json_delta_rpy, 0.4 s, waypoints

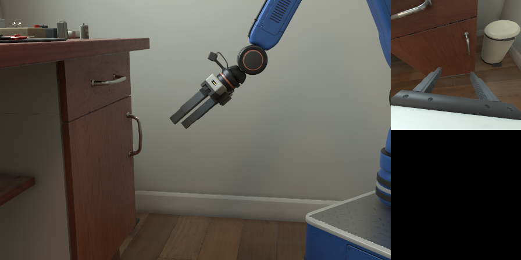R 678 505 538, 45 61 -66, 56 -76 -32, 90. Camera -429 1228 794, 80 -56 -21, -57 -82 -1

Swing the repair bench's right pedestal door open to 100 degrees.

{"arm": {"position": {"x": 122.6, "y": 39.5, "z": -49.3}, "rotation": {"roll": -0.1, "pitch": -28.0, "yaw": 4.7}}}
